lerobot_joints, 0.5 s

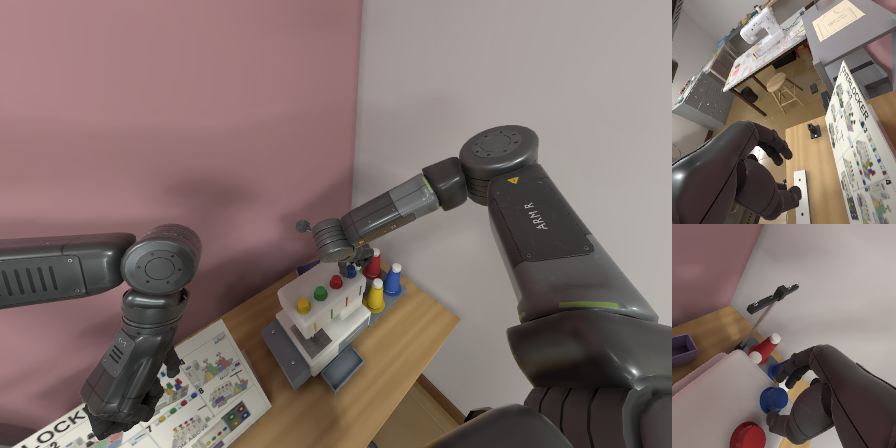R joints 105 30 -126 112 -114 87 -39, 448 -205 274, 0 0 -100, 56 -83 0, 37, tips 15 21 124, 24 73 126, 6 74 125, -10 41 66, -21 40 59. L joints 109 35 -107 126 123 -105 -141, 254 190 383, 0 0 -100, 66 -75 0, 35, tips 16 -22 124, 24 -71 126, 6 -72 125, -10 -40 66, -22 -40 59. Torso joints 399. Base. Camera 73 -28 780, 72 -26 -64, -33 -94 0
{"right_j1.pos": 105.1, "right_j2.pos": 30.5, "right_j3.pos": -126.1, "right_j4.pos": 111.5, "right_j5.pos": -113.9, "right_j6.pos": 86.5, "right_j7.pos": -39.4, "right_grip.pos": 39, "right_thumb_x.pos": 15.2, "right_thumb_y.pos": 20.9, "right_thumb_z.pos": 124.2, "right_index_x.pos": 24.1, "right_index_y.pos": 73.1, "right_index_z.pos": 125.6, "right_middle_x.pos": 5.9, "right_middle_y.pos": 73.5, "right_middle_z.pos": 125.4, "right_ring_x.pos": -10.2, "right_ring_y.pos": 40.8, "right_ring_z.pos": 65.6, "right_little_x.pos": -21.2, "right_little_y.pos": 39.5, "right_little_z.pos": 59.0, "left_j1.pos": 109.4, "left_j2.pos": 35.0, "left_j3.pos": -107.2, "left_j4.pos": 125.8, "left_j5.pos": 122.6, "left_j6.pos": -105.5, "left_j7.pos": -140.9, "left_grip.pos": 36, "left_thumb_x.pos": 15.6, "left_thumb_y.pos": -22.0, "left_thumb_z.pos": 124.0, "left_index_x.pos": 23.9, "left_index_y.pos": -71.5, "left_index_z.pos": 125.5, "left_middle_x.pos": 6.0, "left_middle_y.pos": -71.8, "left_middle_z.pos": 124.9, "left_ring_x.pos": -10.2, "left_ring_y.pos": -40.0, "left_ring_z.pos": 65.9, "left_little_x.pos": -21.7, "left_little_y.pos": -39.5, "left_little_z.pos": 59.3, "t1.pos": 398.6, "forward.pos": 0.0, "left.pos": 0.0, "turn_left.pos": 0.0}

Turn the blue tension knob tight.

{"right_j1.pos": 104.9, "right_j2.pos": 47.3, "right_j3.pos": -126.5, "right_j4.pos": 121.4, "right_j5.pos": -136.1, "right_j6.pos": 63.7, "right_j7.pos": -79.8, "right_grip.pos": 39, "right_thumb_x.pos": 15.1, "right_thumb_y.pos": 21.0, "right_thumb_z.pos": 124.2, "right_index_x.pos": 24.1, "right_index_y.pos": 73.1, "right_index_z.pos": 125.6, "right_middle_x.pos": 5.8, "right_middle_y.pos": 74.2, "right_middle_z.pos": 125.1, "right_ring_x.pos": -10.3, "right_ring_y.pos": 40.7, "right_ring_z.pos": 65.3, "right_little_x.pos": -20.9, "right_little_y.pos": 39.6, "right_little_z.pos": 59.2, "left_j1.pos": 109.3, "left_j2.pos": 35.0, "left_j3.pos": -107.3, "left_j4.pos": 125.7, "left_j5.pos": 122.5, "left_j6.pos": -105.5, "left_j7.pos": -141.1, "left_grip.pos": 36, "left_thumb_x.pos": 15.7, "left_thumb_y.pos": -22.2, "left_thumb_z.pos": 124.0, "left_index_x.pos": 24.0, "left_index_y.pos": -70.7, "left_index_z.pos": 125.5, "left_middle_x.pos": 5.8, "left_middle_y.pos": -71.6, "left_middle_z.pos": 124.8, "left_ring_x.pos": -10.2, "left_ring_y.pos": -40.0, "left_ring_z.pos": 65.6, "left_little_x.pos": -21.1, "left_little_y.pos": -39.6, "left_little_z.pos": 58.7, "t1.pos": 399.0, "forward.pos": 0.0, "left.pos": 0.0, "turn_left.pos": 0.0}
